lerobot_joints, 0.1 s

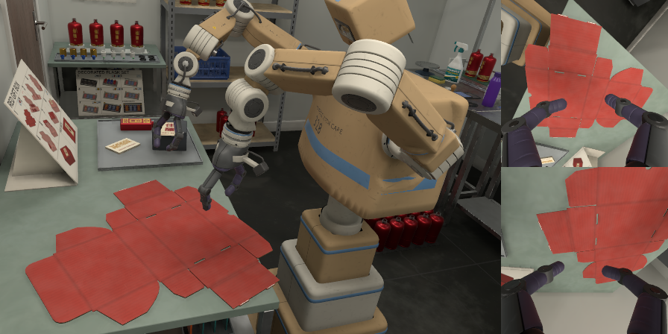R joints 125 25 -124 93 -46 17 56, 514 -163 163, 30 27 -91, -33 93 17, 54, tips 0 -38 138, 0 32 131. L joints 131 17 -117 99 -65 26 30, 435 155 191, 16 -7 -99, 78 62 8, 55, tips 0 39 139, 0 -33 131. Torso joints 458. Base. Camera 640 884 685, -31 -83 -47, -95 30 10
{"right_j1.pos": 124.7, "right_j2.pos": 24.7, "right_j3.pos": -124.4, "right_j4.pos": 93.2, "right_j5.pos": -45.9, "right_j6.pos": 17.2, "right_j7.pos": 55.9, "right_grip.pos": 43, "right_thumb_x.pos": 0.0, "right_thumb_y.pos": -38.2, "right_thumb_z.pos": 138.3, "right_index_x.pos": 0.0, "right_index_y.pos": 32.3, "right_index_z.pos": 131.1, "left_j1.pos": 130.8, "left_j2.pos": 17.2, "left_j3.pos": -116.5, "left_j4.pos": 99.1, "left_j5.pos": -64.6, "left_j6.pos": 25.7, "left_j7.pos": 29.9, "left_grip.pos": 44, "left_thumb_x.pos": 0.0, "left_thumb_y.pos": 38.9, "left_thumb_z.pos": 139.3, "left_index_x.pos": 0.0, "left_index_y.pos": -32.6, "left_index_z.pos": 131.4, "t1.pos": 457.9, "forward.pos": 0.0, "left.pos": 0.0, "turn_left.pos": 0.0}

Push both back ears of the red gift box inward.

{"right_j1.pos": 117.4, "right_j2.pos": 22.3, "right_j3.pos": -125.1, "right_j4.pos": 86.5, "right_j5.pos": -38.8, "right_j6.pos": 12.0, "right_j7.pos": 49.8, "right_grip.pos": 41, "right_thumb_x.pos": 0.0, "right_thumb_y.pos": -35.2, "right_thumb_z.pos": 133.3, "right_index_x.pos": 0.0, "right_index_y.pos": 32.2, "right_index_z.pos": 130.4, "left_j1.pos": 123.9, "left_j2.pos": 21.2, "left_j3.pos": -115.9, "left_j4.pos": 100.1, "left_j5.pos": -64.1, "left_j6.pos": 16.4, "left_j7.pos": 51.0, "left_grip.pos": 41, "left_thumb_x.pos": 0.0, "left_thumb_y.pos": 35.9, "left_thumb_z.pos": 134.3, "left_index_x.pos": 0.0, "left_index_y.pos": -32.5, "left_index_z.pos": 130.1, "t1.pos": 457.7, "forward.pos": 0.1, "left.pos": 0.2, "turn_left.pos": 0.0}
